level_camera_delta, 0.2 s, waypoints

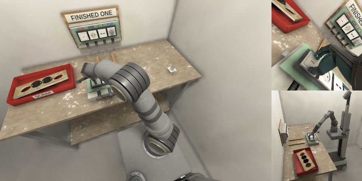R -273 549 466, -1 100 0, -34 -1 94, 36, tips 13 15 104, 20 65 105, 5 61 104. Base. Camera 643, 0 82 57, 100 0 0

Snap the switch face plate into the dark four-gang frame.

R501514499500500498477t501515498i499491499m500496499
